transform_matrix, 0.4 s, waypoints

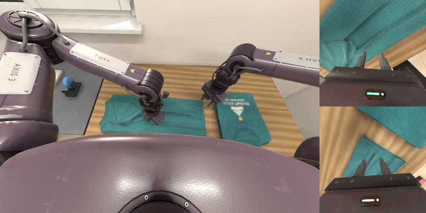R 414 -248 140, 0 0 -100, -83 -55 0, 40. L 301 41 128, -1 1 -100, -70 -71 0, 38. Base. Camera 118 1 667, 44 2 -90, 4 -100 0
right matrix: 0.552 -0.834 -0.003 0.414 -0.834 -0.552 0.003 -0.248 -0.004 0.001 -1.000 0.140; gripper: 0.040
left matrix: 0.714 -0.700 -0.006 0.301 -0.700 -0.714 0.007 0.041 -0.009 -0.001 -1.000 0.128; gripper: 0.038
base: 0.000 0.000 0.000

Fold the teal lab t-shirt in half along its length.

right matrix: 0.675 -0.737 0.000 0.423 -0.737 -0.675 0.004 -0.238 -0.003 -0.002 -1.000 0.135
left matrix: 0.760 -0.649 -0.004 0.284 -0.649 -0.760 0.004 -0.019 -0.005 0.000 -1.000 0.128
